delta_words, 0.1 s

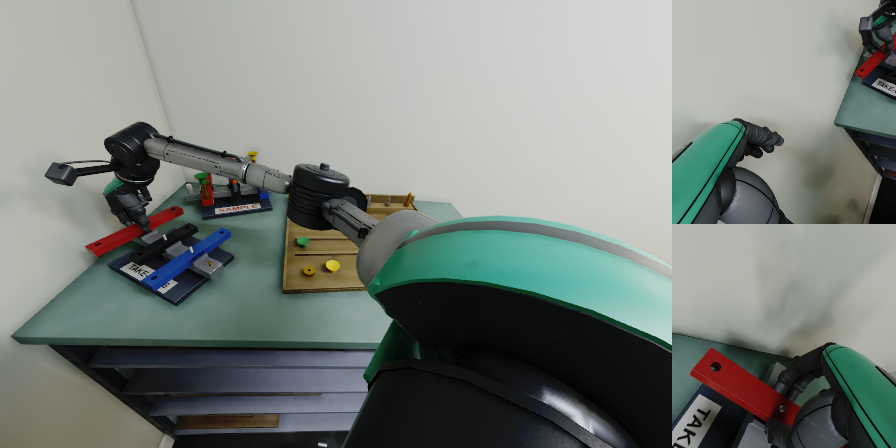R -420 354 420, 7 100 -3, -91 8 41, 23, tips 15 29 124, 23 67 125, 6 67 125, -10 43 56, -22 42 51. L -346 111 -4, 0 100 0, 82 0 -58, 96, tips 15 12 123, 21 -106 124, 4 -106 125, -13 -107 122, -28 -104 102. Base. Head -55 31. Camera 1303, 6 58 81, 99 -11 0

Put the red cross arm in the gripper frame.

R down 3 tipaway 0 close 15t502516495i499492498m500492497r500500500l501499501 L right 0 B500500500
